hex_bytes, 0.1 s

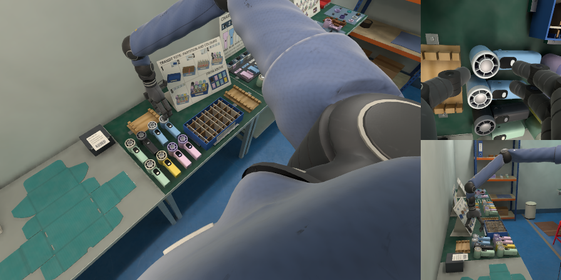R -255 800 704, 10 99 -9, 70 -14 -70, 56, tips 0 -40 177, 15 38 178, -15 38 178. Base. Camera 1720, 0 83 55, 100 0 0

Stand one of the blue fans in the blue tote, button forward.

8017FD819800800800A2A800800800800800800800800800800800800
